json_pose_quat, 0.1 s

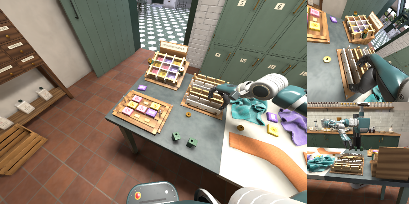R 455 -367 105, 1 1 -100, 97 24 1, 64, tips 15 7 124, 23 86 125, 7 86 125, -10 40 66, -21 39 60. Base. Camera 127 -13 555, 63 -6 -78, -10 -99 0
{"arm": {"position": [0.455, -0.367, 0.105], "rotation": [0.002, -0.617, -0.787, -0.008], "gripper": 0.064, "thumb": [0.015, 0.007, 0.124], "index": [0.023, 0.086, 0.125], "middle": [0.007, 0.086, 0.125], "ring": [-0.010, 0.040, 0.066], "little": [-0.021, 0.039, 0.060]}, "base": [0.000, 0.000, 0.000]}

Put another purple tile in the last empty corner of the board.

{"arm": {"position": [0.444, -0.426, 0.104], "rotation": [0.000, -0.671, -0.742, -0.004]}}
